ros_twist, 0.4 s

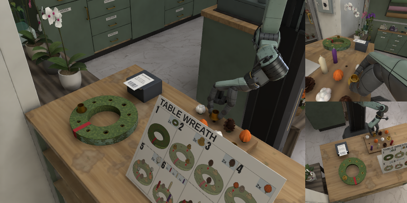R 447 44 76, 46 1 -89, 4 -100 0, 12, tips 20 33 149, 21 75 150, 8 53 82, -13 49 73. Camera 1199 553 810, -51 -60 -61, -75 66 -1

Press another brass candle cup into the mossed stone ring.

twist: {linear: {x: 0.094, y: -0.060, z: 0.145}, angular: {x: 0.00, y: 0.00, z: 0.03}}
gripper: {position: 0.000}
thumb: {thumb_x: 0.000, thumb_y: 0.000, thumb_z: 0.000}
index: {index_x: 0.002, index_y: 0.003, index_z: -0.001}
middle: {middle_x: 0.000, middle_y: 0.002, middle_z: -0.010}
ring: {ring_x: 0.000, ring_y: 0.004, ring_z: -0.011}
